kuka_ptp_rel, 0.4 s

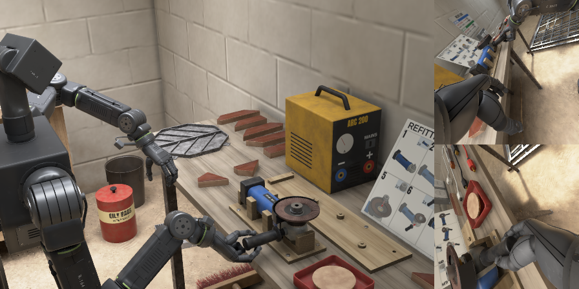R joints 0 1 -10 123 152 71 -9, 532 -220 46, 100 0 0, 0 -52 -86, 26, tips 13 19 105, 20 58 105, 5 58 105, -9 36 47, -18 35 43. L joints 110 68 -124 122 96 -36 -12, 437 192 64, 0 0 -100, -50 87 0, 62, tips 13 -2 104, 17 -76 105, 3 -77 105, -10 -77 102, -23 -76 91. Torso joints 699. Base. Camera -49 -1251 856, 39 82 -41, 89 -45 -5

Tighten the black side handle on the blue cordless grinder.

R: PTP_REL {A1 -0.25, A2 4.80, A3 -8.58, A4 -6.54, A5 -23.54, A6 -2.69, A7 -3.30}
R: GRIP(30.8)
R: SET_thumb({thumb_x -0.5, thumb_y -3.1, thumb_z 0.3})
R: SET_index({index_x 0.1, index_y 1.2, index_z 0.1})
R: SET_middle({middle_x 0.0, middle_y 1.9, middle_z 0.0})
L: GRIP(62.1)
